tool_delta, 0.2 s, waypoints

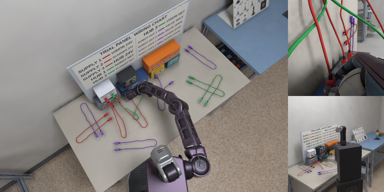R -124 1278 543, -42 75 51, -70 8 -71, 6, tips 18 26 104, 13 52 106, 5 38 53, -9 36 47, -19 35 43. Base. Camera 1322, -1 92 38, 100 1 0

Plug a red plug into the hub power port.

R501500495500500500513t496491500i499509499m500499505r500498505l501498503 B500500500
